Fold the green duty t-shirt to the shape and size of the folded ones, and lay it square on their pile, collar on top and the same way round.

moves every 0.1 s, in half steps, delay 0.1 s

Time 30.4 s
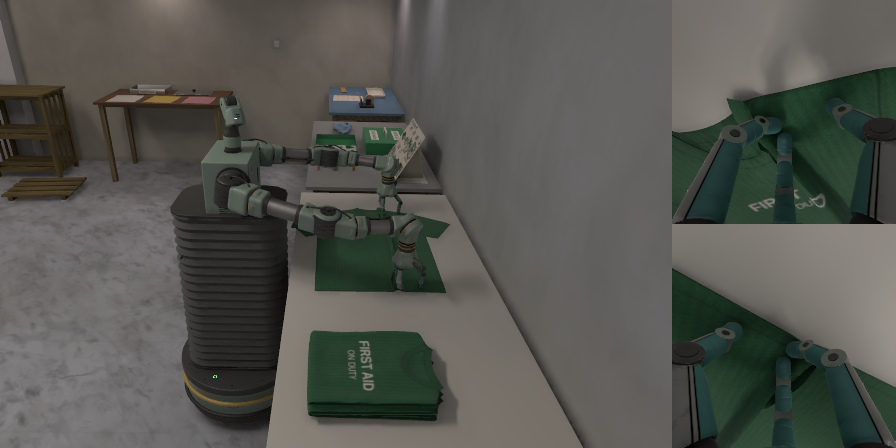C526 R564742618500600500400500499041t500440647i511506646m489506646e493677612 L562742775500600500600500501040t500560647i511494646m489495646e491676779

hold
hold
hold
Lt500493500
Lt500472500
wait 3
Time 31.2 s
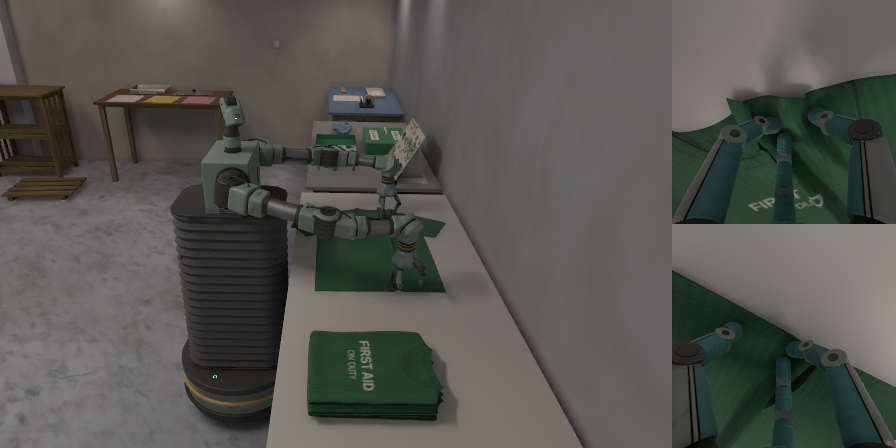C526 R564742618500600500400500499041t500440647i511506646m489506646e493677612 L562742775500600500600500501024t500534647i511494646m489494646e491676779

hold
hold
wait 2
Rt500515500
Rt500528500
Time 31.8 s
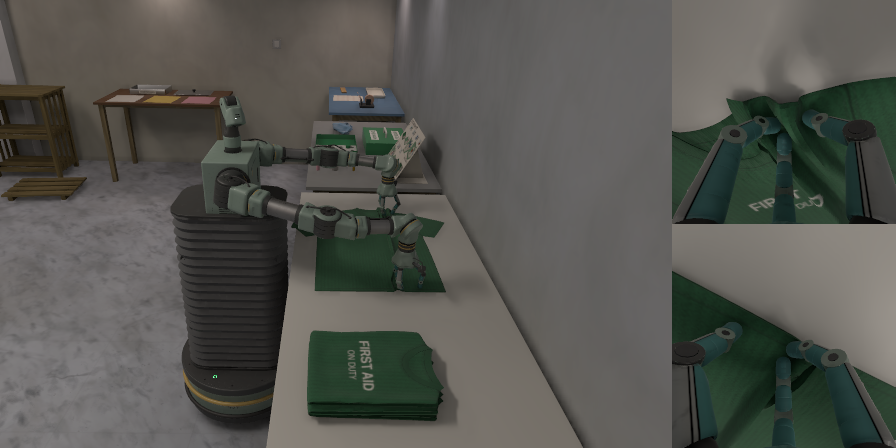C526 R564742618500600500400500499039t500443647i511506646m489506646e493677612 L562742775500600500600500501022t500533647i511494646m489494646e491676779

hold
hold
hold
hold
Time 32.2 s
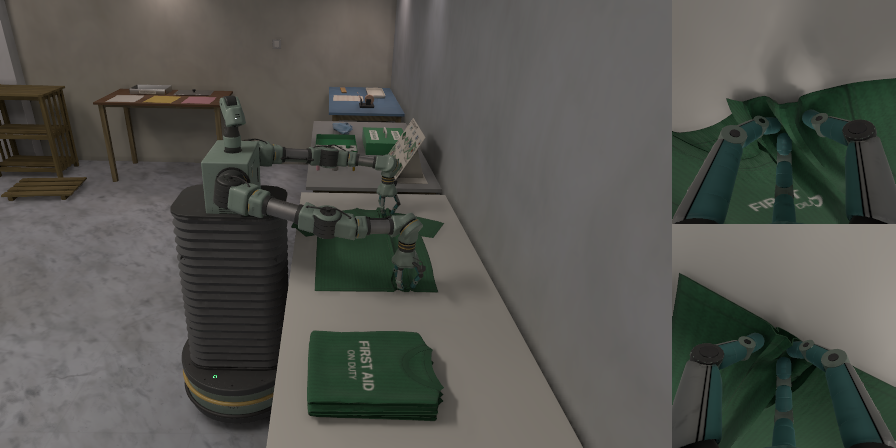C526 R564742618501600500400501499023t500467647i511506646m489506646e493677612 L562742775500600500600500501022t500532647i511494646m489494646e491676779

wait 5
Rt500516500i490494495m510494495
Rt500520498
Rt500521497
Rt500523493
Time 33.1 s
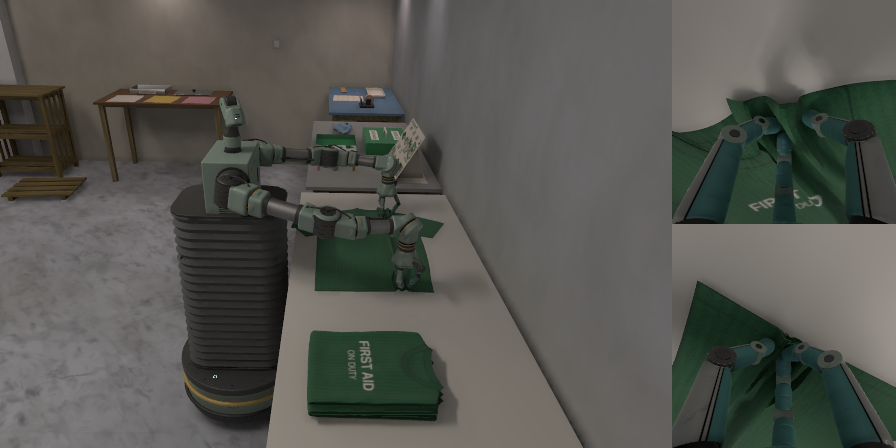C526 R564742618501600500400501499003t500483646i505502643m494502643e493677612 L562742775500600500600500501022t500532647i511494646m489494646e491676779

Rt500522491
hold
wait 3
Lt500490500i491505497m509505497
Lt500482500i490506495m511506495
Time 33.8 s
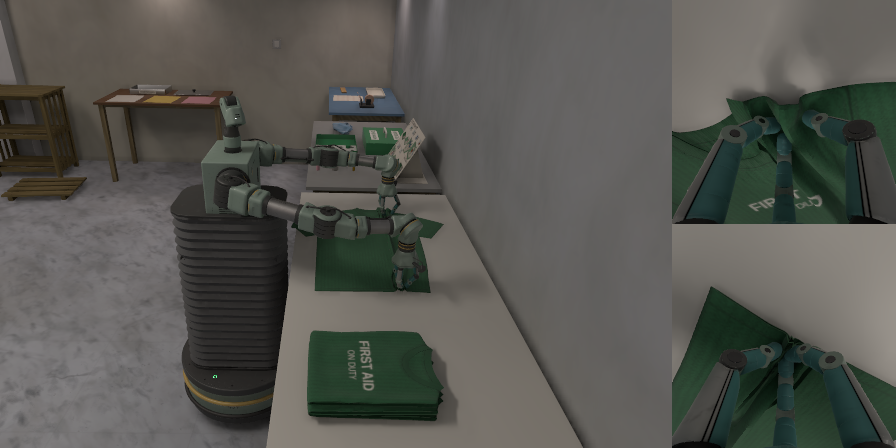C526 R564742618501600500400501499002t500489646i505506644m494506644e493677612 L562742775500600500600500501022t500532647i511494646m489494646e491676779

Lt500479497
Lt500478494
Lt500477491
hold
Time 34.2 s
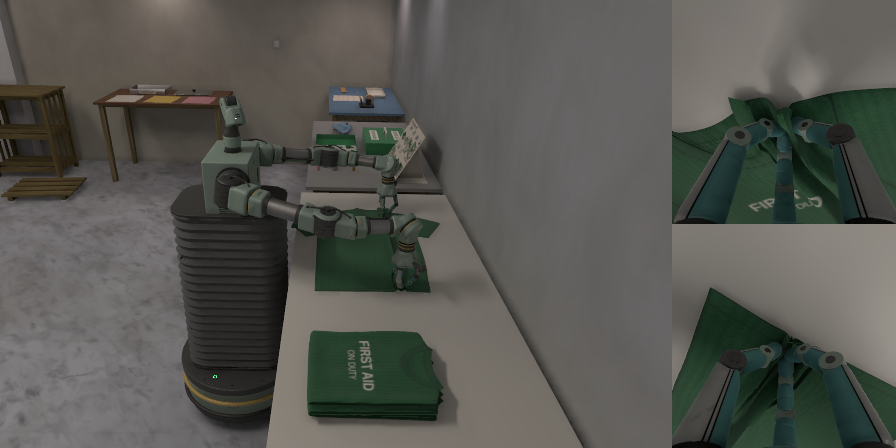C526 R564742618501600500400501499002t500489646i505506644m494506644e493677612 L562742775500600500600500501002t500514646i506496644m495496644e491676779

hold
hold
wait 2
R492498500 L493498501
R492492500 L493494501500500497500e501492501
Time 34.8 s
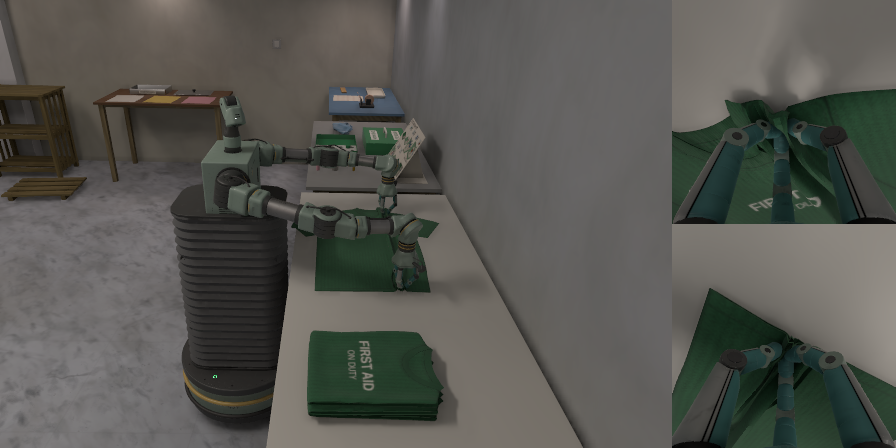C526 R564742618500600500400500499002t500489646i505506644m494506644e493677612 L562742775500600500600500501002t500510646i506493645m495493645e491676779

R492486500 L493486501e498490507
R493478501500500497500 L493478501
R493472501m505494497 L492470500499498496500
R494464500500500494500e497482484 L493464498500500494500
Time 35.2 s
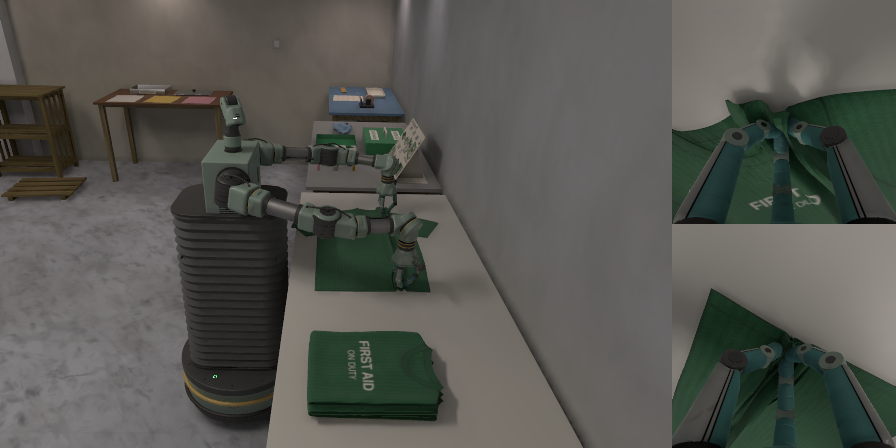C526 R564740618501600500400501499002t500490646i505506644m494506644e492676610 L562740775501600500600499501002t500510646i506493645m495493645e490674782

R494462500499500493500 L494460500499500493500
R496460501500500492500 L494462500499500493500
R496460501500500492500 L496462501499500493500
R496462501500500492500 L497462500500500492500
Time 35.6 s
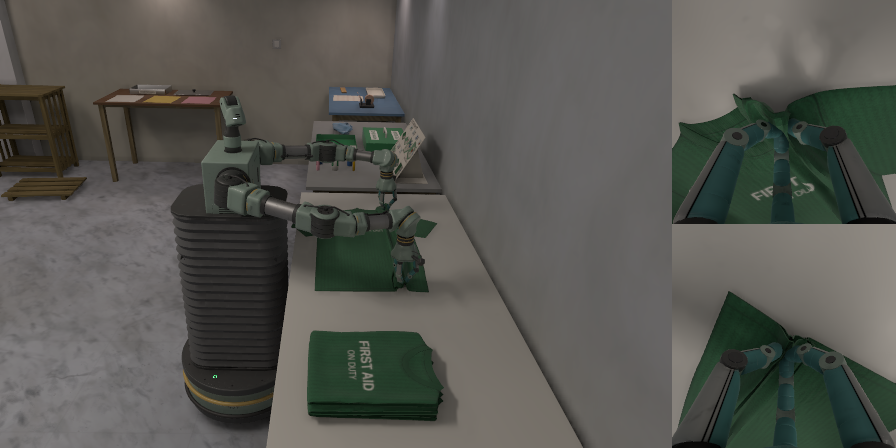C526 R564734618505600500400505499002t500490646i505506644m494507644e491673605 L562734775505600500600495501002t500510646i506493645m495493645e488672787

R497462500500500492500 L497460500500500492500
R497462500500500492500 L499462499500500492500
R500460500500500492500 L500462500500500492500
R500462500500500492500 L500462500500500492500
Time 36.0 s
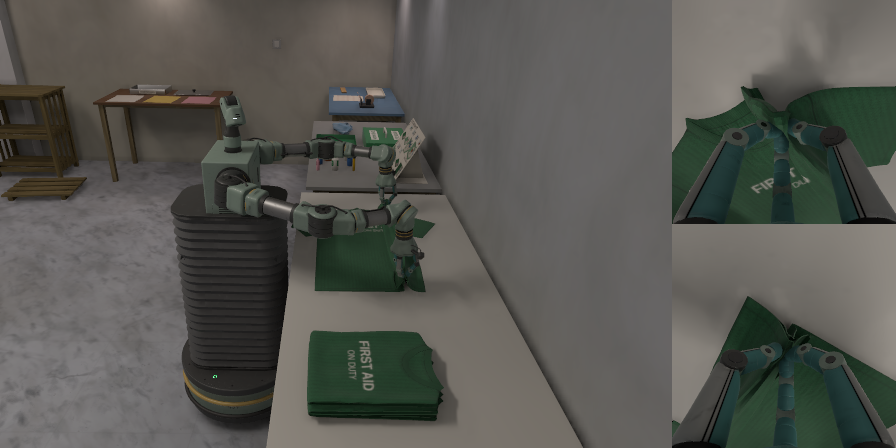C526 R564728618510600500400510499002t500490646i505506644m494507644e489671601 L562728775510600500600490501002t500510646i506493645m495493645e487669790

R501462501500500492500 L501462499499500490500
R501464501500500492500 L501462501499500490500
R503464500500500492500 L503466500
R501468499499500493500 L503468500499500493500
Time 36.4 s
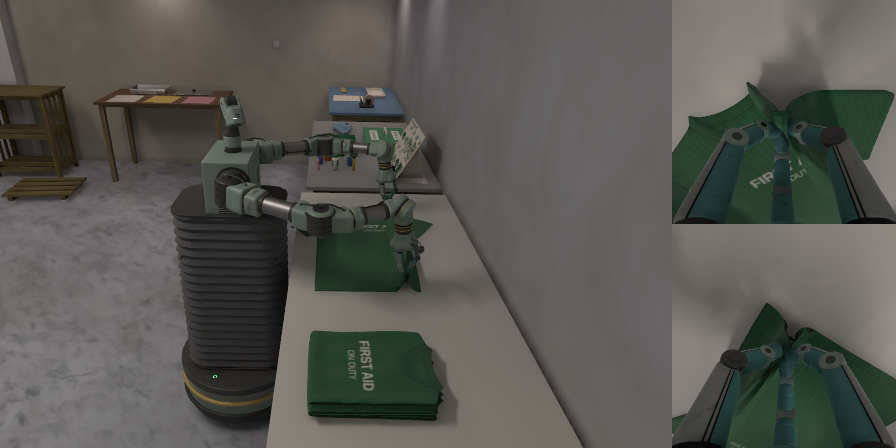C526 R565723618514599500401514499002t500490646i505506644m494507644e488668599 L563723775515599500599485501002t500510646i506493645m495493645e485667793

R500474500 L500474500
R500482500499500496500 L500480500500500494500
hold
R497492500
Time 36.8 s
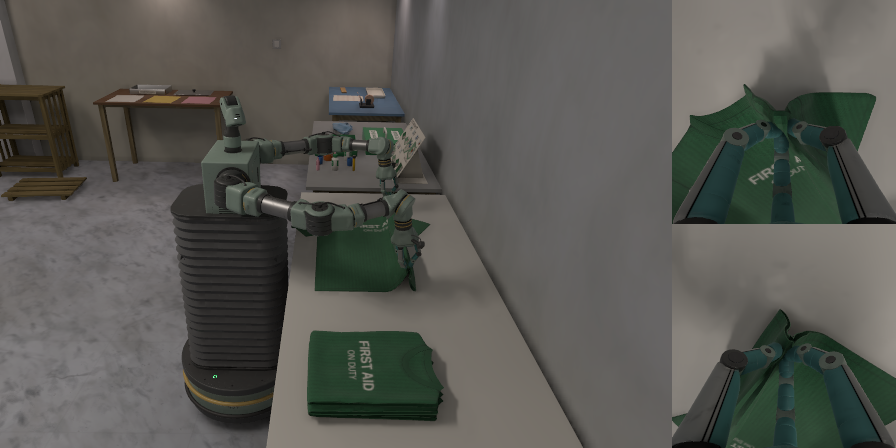C526 R566720618517599500401517499002t500490646i505506644m494507644e488667598 L564720775517599500599483501002t500510646i506493645m495493645e485666794

hold
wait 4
R497498500
R500498500 L499496501
hold
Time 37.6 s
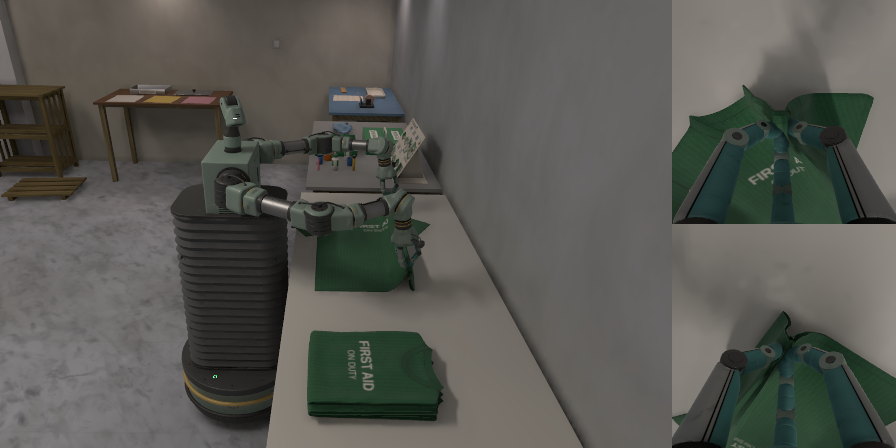C526 R566720618517599500401517499002t500490646i505506644m494507644e488667598 L564720775517598500598483501002t500510646i506493645m495493645e485666794

hold
hold
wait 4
Re506500510 Le506494489
R494490500e507488507 L496490501e506488489
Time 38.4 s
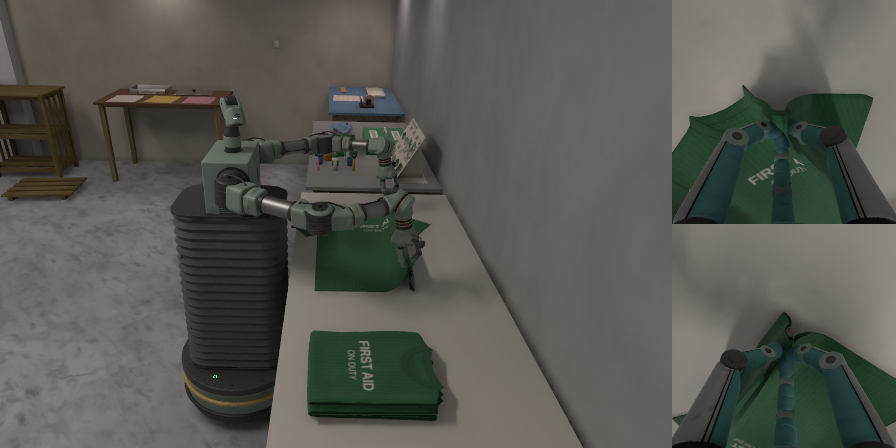C526 R566720618517599500401517499002t500490646i505506644m494507644e488667598 L564720775517598500598483501002t500510646i506493645m495493645e485665794

R496478498e505478509 L496480501e505480490
R496462498e504466507 L496464501e506468489
R497450500e505456512 L497450500e506456489
R496440501e504448510 L496440501e506448489
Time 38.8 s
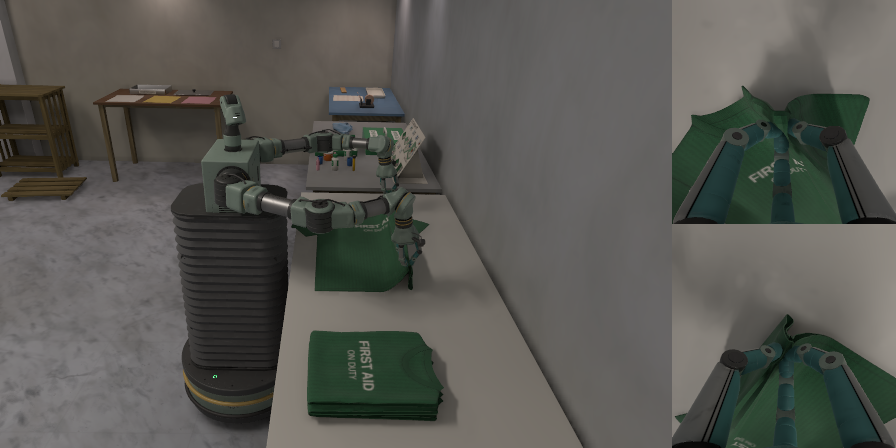C526 R566716618517599500401517499002t500490646i505506644m494507644e488662598 L564716775517598500598483501002t500510646i506493645m495493645e485660794

R496428501e506440510 L497428500e506438489
R496434501e504444510 L496434498e506442489
R497436500e505446512 L496434498e506444489
R497442500e505448512 L494442500e506450489
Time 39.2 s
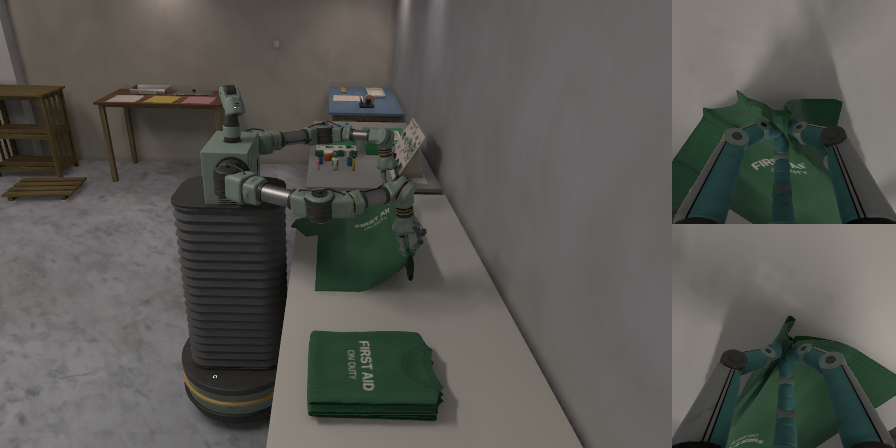C526 R566706618517599500401517499002t500490646i505506644m494507644e488653598 L564706775518598500598482501002t500510646i506493645m495493645e485651794

R497450500e505456512 L497452500e506458489
R496454501e505460512 L496454501e506462489
R496446501e505452509 L497446500e508454488
R496448501e504454510 L497448500e506452489
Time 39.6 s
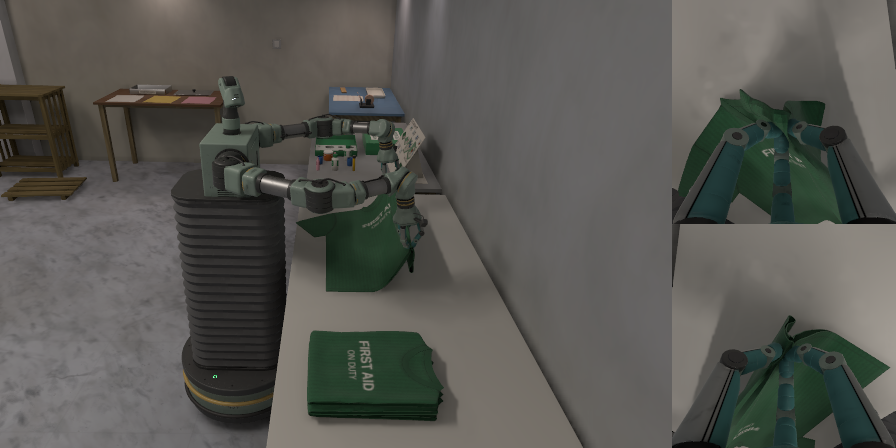C526 R566698618517599500401517499002t500490646i505506644m494507644e488645598 L564698775517598500598483501002t500510646i506493645m495493645e485643794

R496442498e505448509 L497442500e508448488
R496448498e505452512 L494448500e506454489
R496454498e505458509 L494454500e506460489
R497468500e506472510 L494470500e506474489
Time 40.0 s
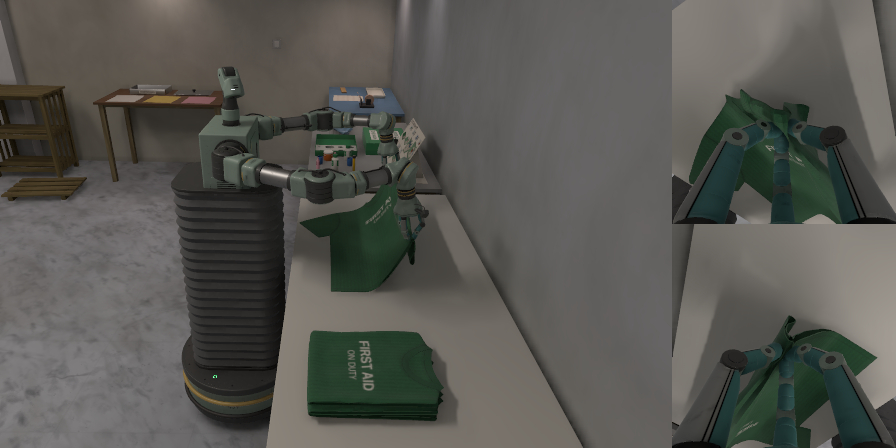C526 R566690618517599500401517499002t500490646i505506644m494507644e488637598 L564690775517598500598483501002t500510646i506493645m495493645e485635794

R497476500e505482512 L497476500e506480489
R497468500e505476512 L499468501e508474488
R496456501e504462510 L497456500e508462488
R496446501e504450510 L496446501e506452489
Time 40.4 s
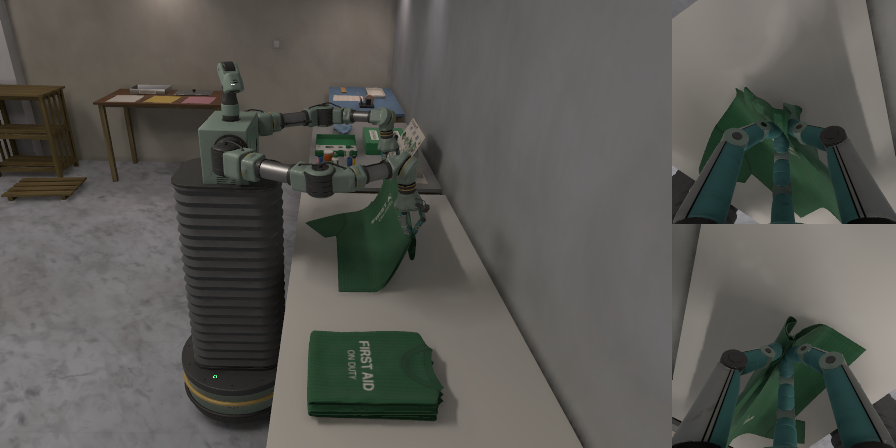C526 R566686618517599500401517499002t500490646i505506644m494507644e488632598 L564686775517598500598483501002t500510646i506493645m495493645e485630794

R494442500e505450512 L494442500e506448489
R494442500e505448512 L494442500e506448486
R496442501e506448513 L496442498e509450486
R496446501e506448513 L497446500e506450486
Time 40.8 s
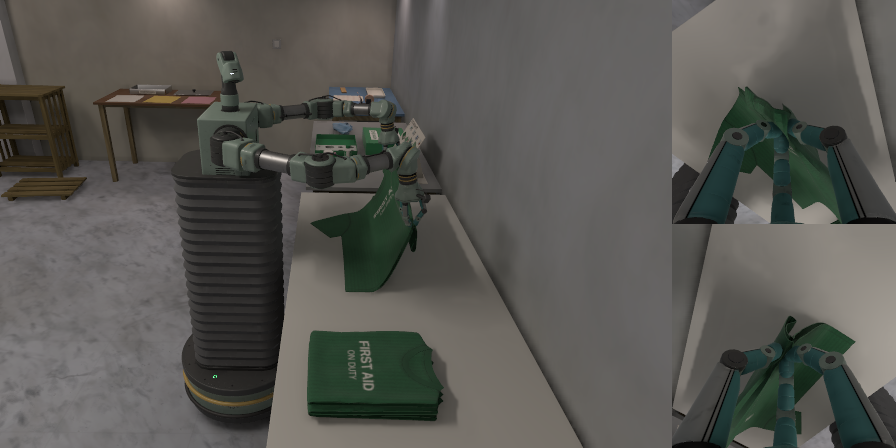C526 R566677618517599500401517499002t500490646i505506644m494507644e488623598 L564677775517598500598483501002t500510646i506493645m495493645e485622794

R497454500e505452512 L497454500e506452486
R497466500e505464512 L496466501e508464488
L496478501
hold
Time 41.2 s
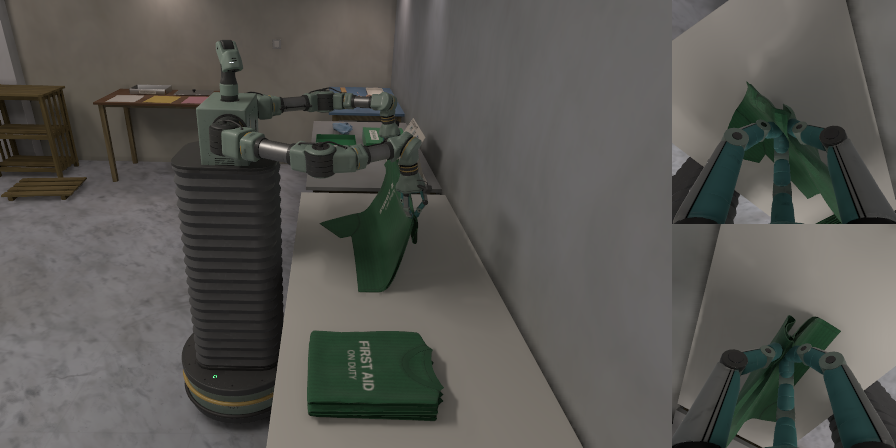C526 R566670618517599500401517499002t500490646i505506644m494507644e488616598 L564670775517598500598483501002t500510646i506493645m495493645e485615794

hold
hold
R496492501
hold
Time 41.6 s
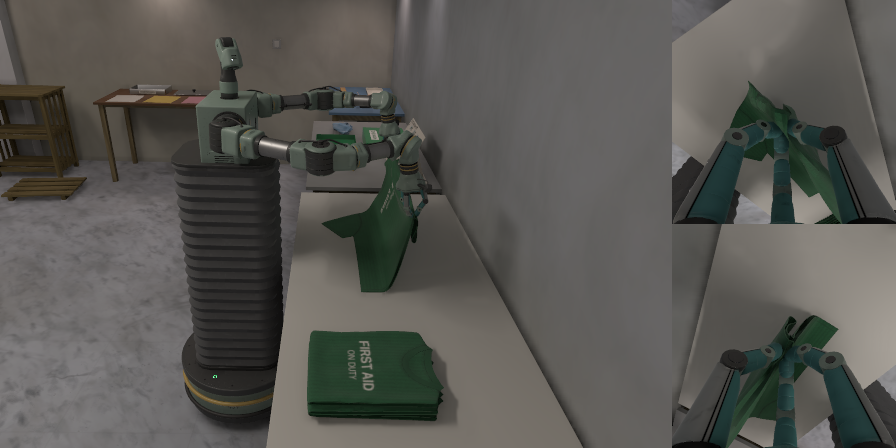C526 R566670618517599500401517499002t500490646i505506644m494507644e488616598 L564670775517598500598483501002t500510646i506493645m495493645e485615794

L494494500
hold
R497492500500500497500 L497492500
R500488500500500494500 L500488500500500497500
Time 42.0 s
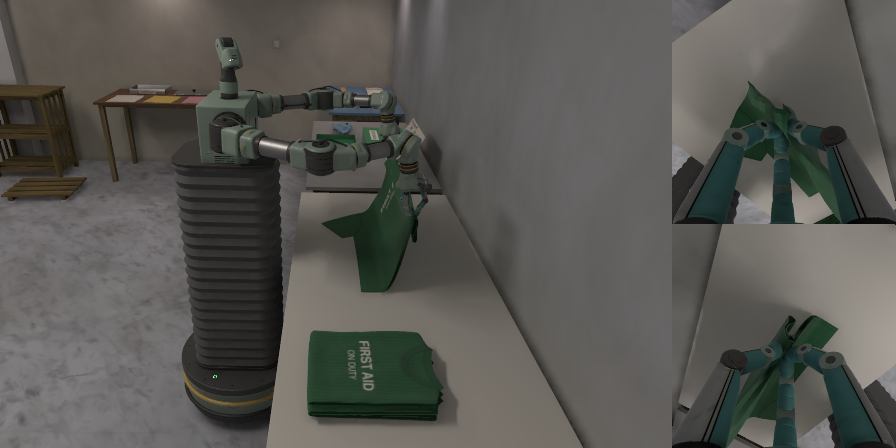C526 R566670618517599500401517499002t500490646i505506644m494507644e488616597 L564670775517598500598483501002t500510646i506493645m495493645e485615794

R504482499500500492500 L506482500500500492500
R509474498501500489500 L508476500499500487500
R514468498499500484500 L514468501499500484500
R517462498501500480500 L517462501500500482500
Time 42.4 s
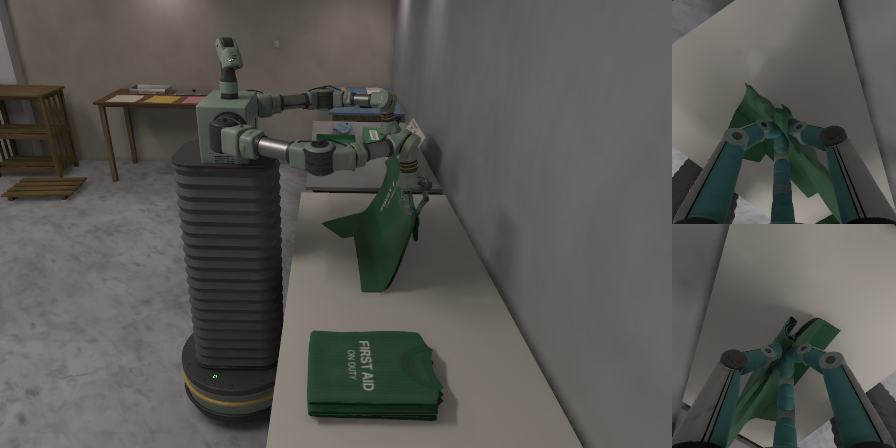C526 R568667618521598500402522499002t500490646i505506644m494507644e487616596 L566668775522598500598478501002t500510646i506493645m495493645e484614795

R520458498500500479500 L520458501500500479500
R521456497500500476500 L521456503500500476500
R523456498500500476500 L523456501500500476500
R521456497500500476500 L523456501500500476500
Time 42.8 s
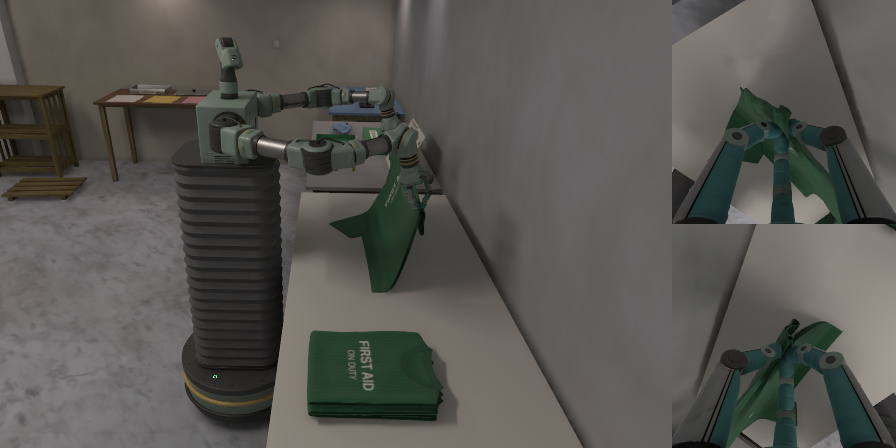C526 R572661617533594500406533499002t500490646i505506644m494507644e485614593 L570661775533595500595467501002t500510646i506493645m495493645e483613798

R523454498500500476500 L523456501500500476500
R523454498500500476500 L523456501500500476500
R523456498500500476500 L523456501500500476500
R521456497500500476500 L523456501500500476500
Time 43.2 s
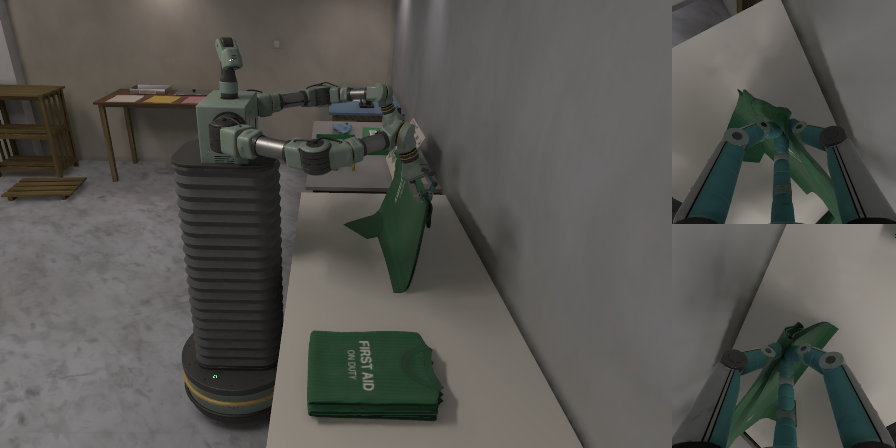C526 R576655617545589501411545499002t500490646i505506644m494507644e484614591 L574655776545590501590455501002t500510646i506493645m495493645e481612800

R521456497500500476500 L523456501500500476500
R523456498500500476500 L521456503500500476500
R520458498498500477500 L521458503498500477500
R517462498500500479500 L518462502500500479500
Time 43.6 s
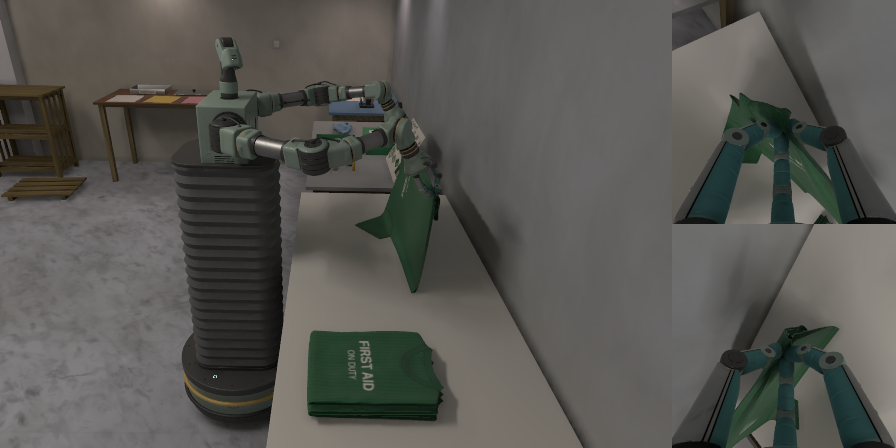C526 R581648617556583501417556499002t500490646i505506644m494507644e483613590 L579648776556583501583444501002t500510646i506493645m495493645e480611801

R514468498501500483500 L515468502501498483500
R511474498501500486500 L511474501501500486500
hold
R501490499
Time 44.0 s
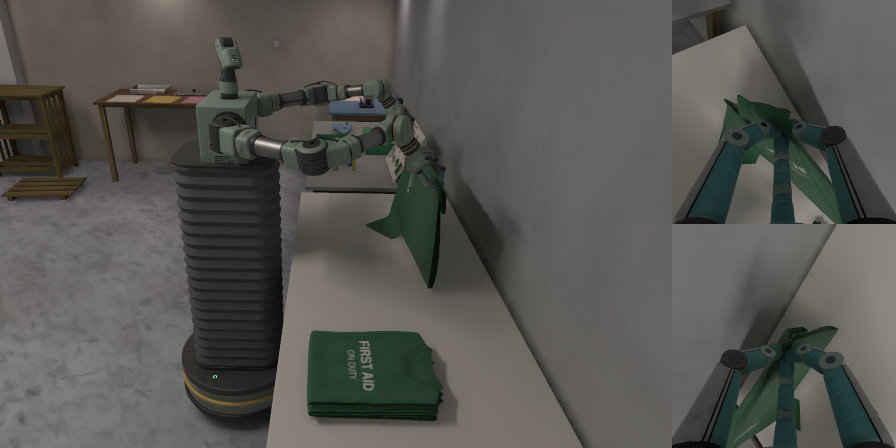C526 R584643617563577501423563499002t500490646i505506644m494507644e482613589 L582644776563578501578437501002t500510646i506493645m495493645e480611802

hold
hold
hold
hold
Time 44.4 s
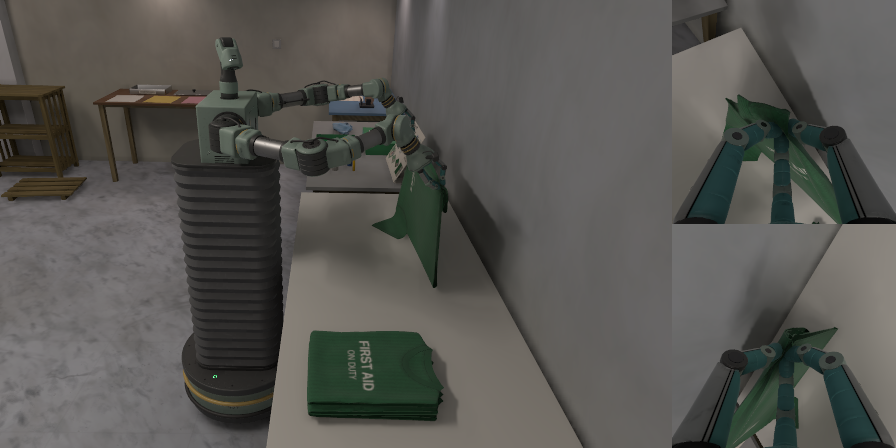C526 R585643617564577501423564499002t500490646i505506644m494507644e482613589 L582643776564577501577436501002t500510646i506493645m495493645e480611802

hold
hold
hold
hold
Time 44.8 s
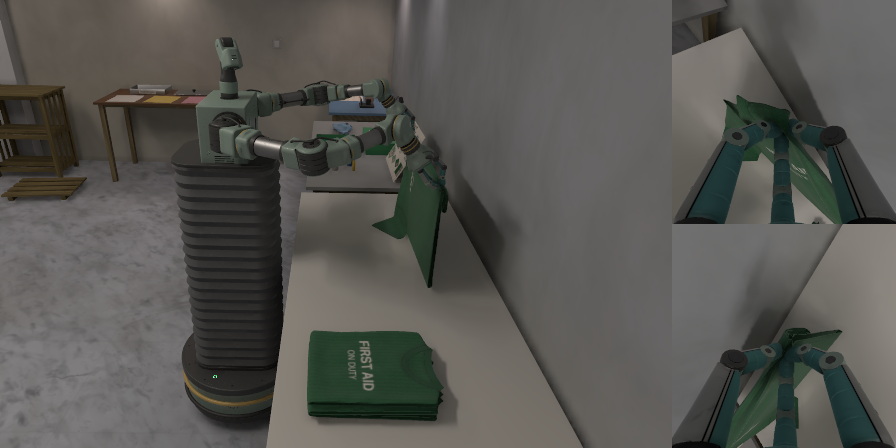C526 R585643617564577501423564499002t500490646i505506644m494507644e482613589 L582643776564577501577436501002t500510646i506493645m495493645e480611802

hold
hold
hold
hold
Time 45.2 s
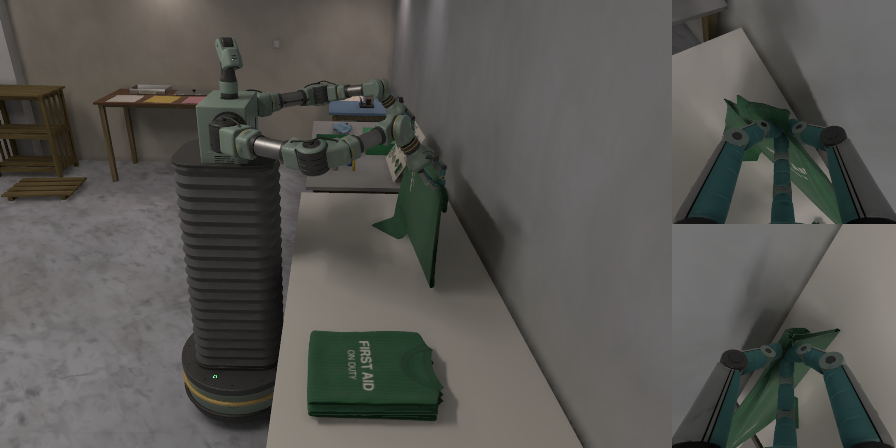C526 R585643617564577501423564499002t500490646i505506644m494507644e482613589 L582643776564577501577436501002t500510646i506493645m495493645e480611802

hold
hold
hold
hold
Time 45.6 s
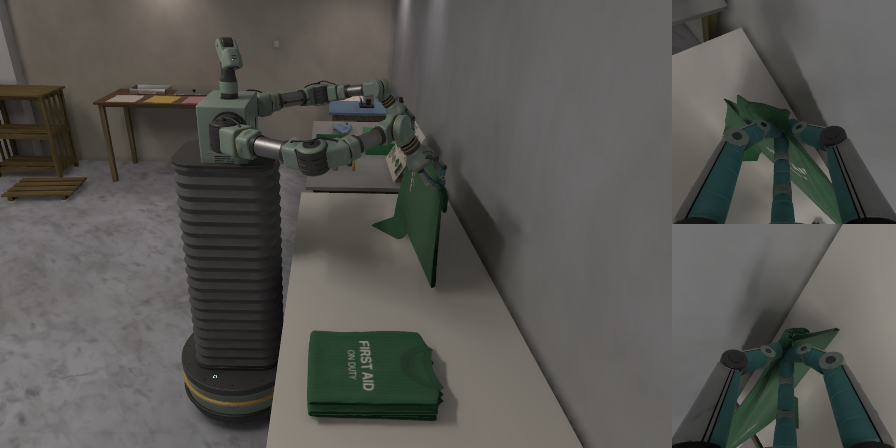C526 R585643617564577501423564499002t500490646i505506644m494507644e482613589 L582643776564577501577436501002t500510646i506493645m495493645e480611802

hold
hold
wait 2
R500490500500500497500 L500490500500498497500
R503486500499500496500 L503486500499498496500
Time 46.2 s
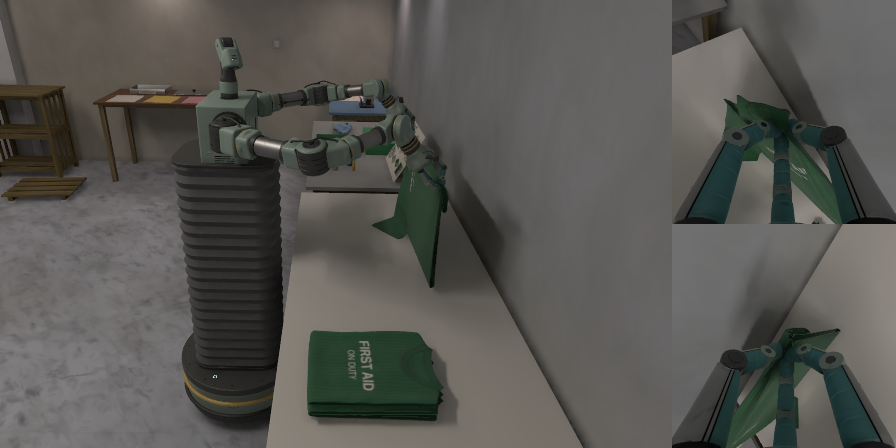C526 R585643617564577501423564499002t500490646i505506644m494507644e482613589 L583643776564577501577436501002t500510646i506493645m495493645e480611802

R508478500499500493500 L508478500500500492500
R513472499499500490500 L513472499499500490500
R518464500501500486500 L518464500501500486500
R521460500501500483500 L521458500499500484500
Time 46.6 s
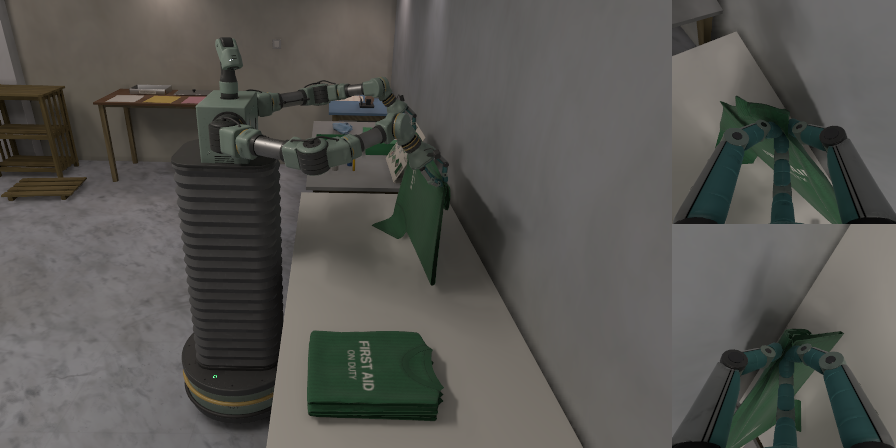C526 R587639617568573501427568499002t500490646i505506644m494507644e483613590 L585639776568573501573432501002t500510646i506493645m495493645e480611801

R524456500500500482500 L524456500500500482500
R524454500500500482500 L525454501500500482500
R524454500500500482500 L525454501500500482500
R525454501500500482500 L525454501500500482500
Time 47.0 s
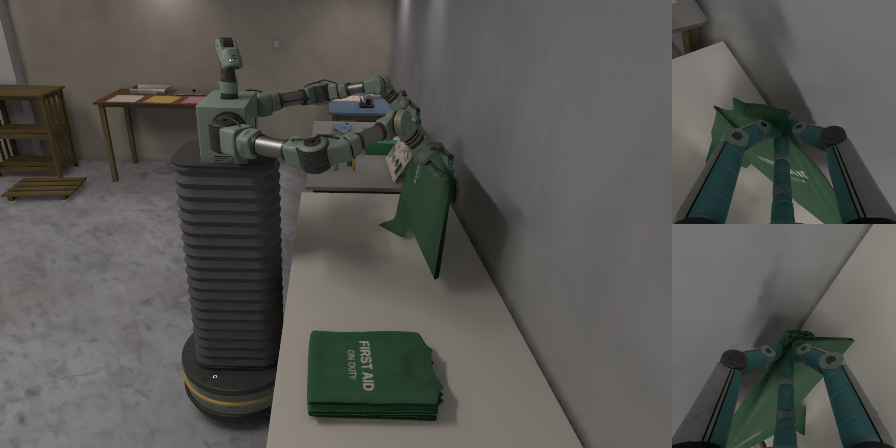C526 R592633617575566501434575499002t500490646i505506644m494507644e484612591 L590633776575567501567425501002t500510646i506493645m495493645e481610800

R527454500498500480500 L524456500500500482500e509490484
R527454500498500480500 L526456499501500480500
R526454499500500482500 L524454500501500480500
R524454500500500482500 L526454499501500480500
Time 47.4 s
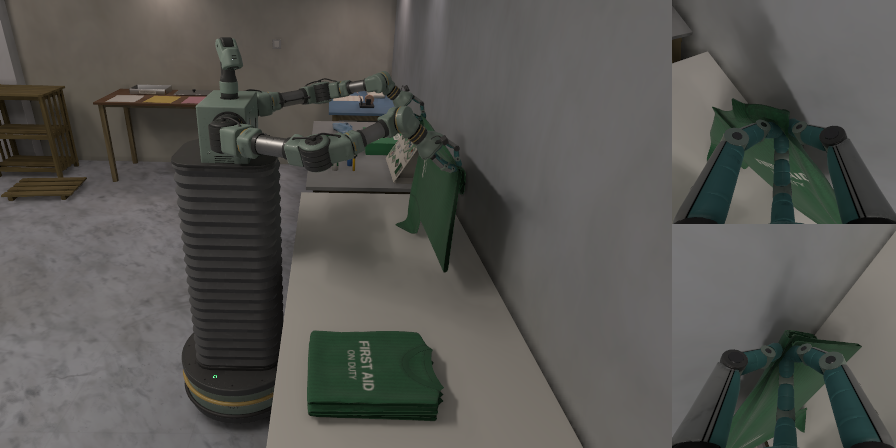C526 R597626617581558501442581499002t500490646i505506644m494507644e485611593 L595626776581559501559419501002t500510646i506493645m495493645e482608799

R526454499500500482500 L525454501500500482500
R524454500501500480500 L525454501500500482500
R524454500501500480500 L524454500500500482500
R524454500501500480500 L526454499500500482500
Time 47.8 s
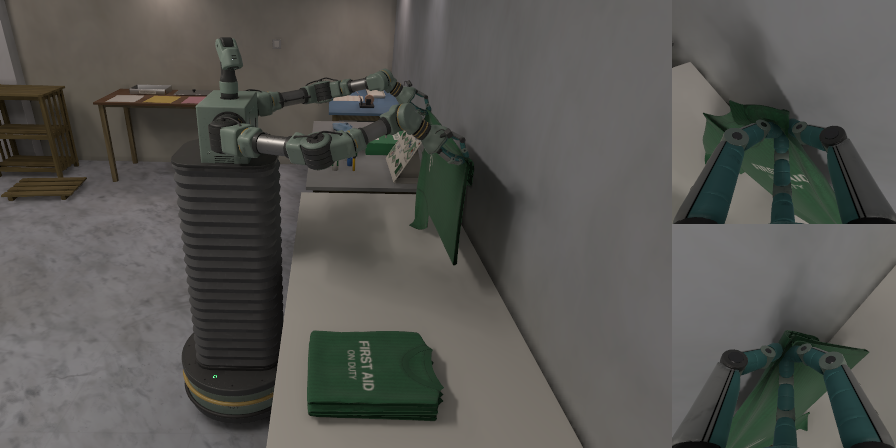C526 R602619617587550502450587499002t500490646i505506644m494507644e486610595 L600619777586550501550414501002t500510646i506493645m495493645e483607797

R524454500500500482500 L526454499500500482500
R526454499500500482500 L524454500498500480500
R526456499500500482500 L524454500500500479500
R524456500500500482500 L524456500501500480500
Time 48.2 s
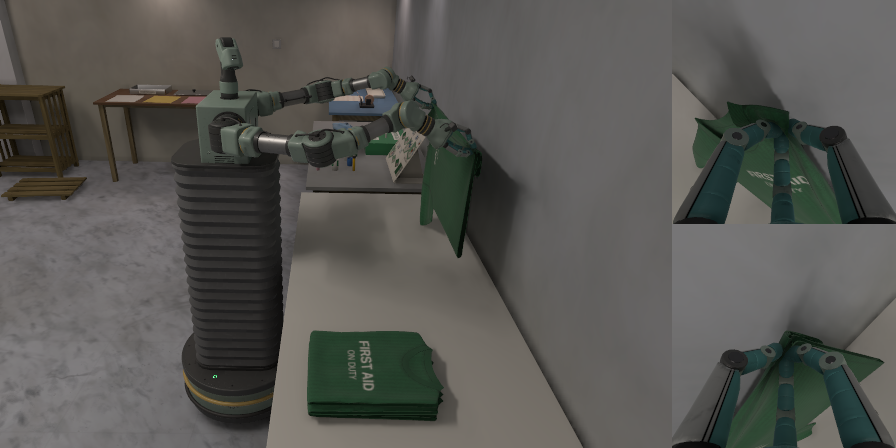C526 R607611617591541502459591499002t500490646i505506644m494507644e487608598 L605612776591541501541409501002t500510646i506493645m495493645e484606794

R523460501500500482500 L523460501501498483500
R517462501499502484500 L518464500501498486500
R513470499499502487500 L513470499499500487500
R508476500499500490500 L508476500499500490500
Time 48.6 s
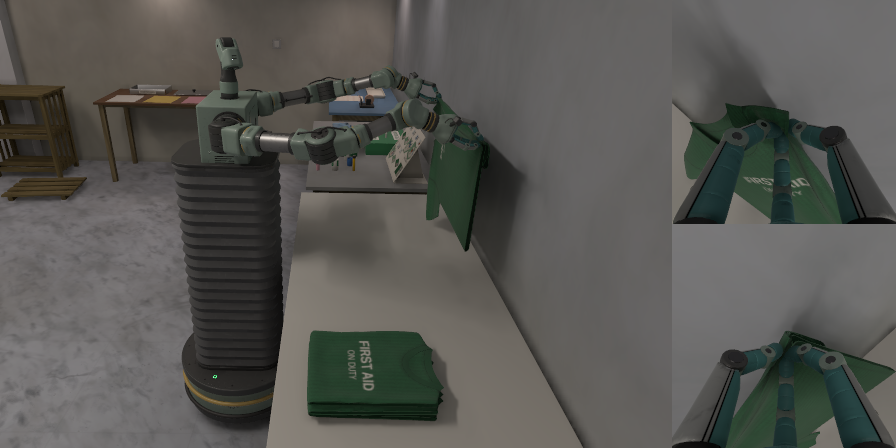C526 R611606617594533501467594499002t500490646i505506644m494507644e489607601 L609606777594534501534406500002t500510646i506493645m495493645e486605791

R503484500 L503482500
hold
hold
hold
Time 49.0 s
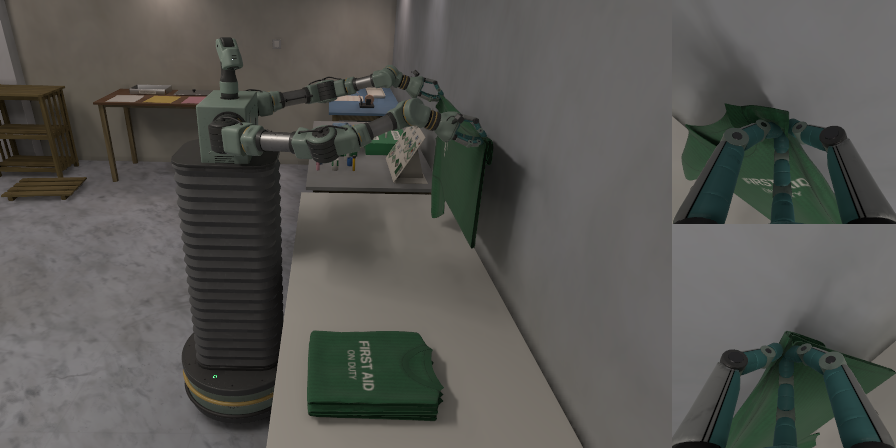C526 R612604617595531502469595499002t500490646i505506644m494507644e489607602 L610604777595531501531405501002t500510646i506493645m495493645e487605790

hold
hold
hold
hold
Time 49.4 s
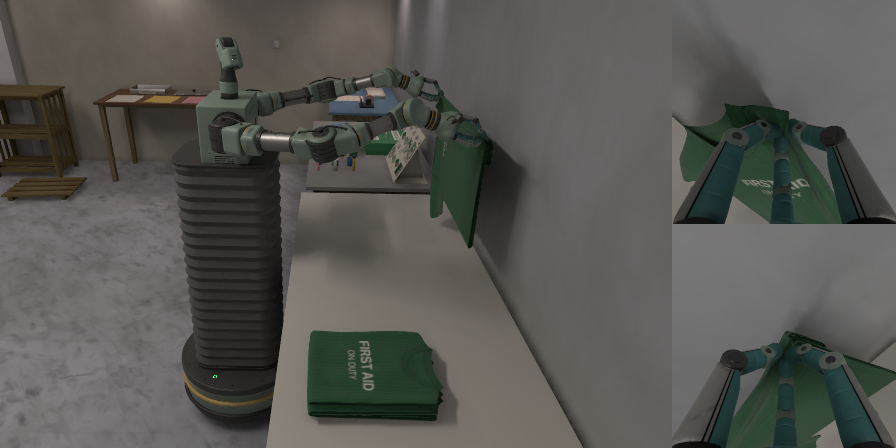C526 R612604617595531502469595499002t500490646i505506644m494507644e489607602 L610604777595531501531405501002t500510646i506493645m495493645e487605790

hold
hold
hold
hold
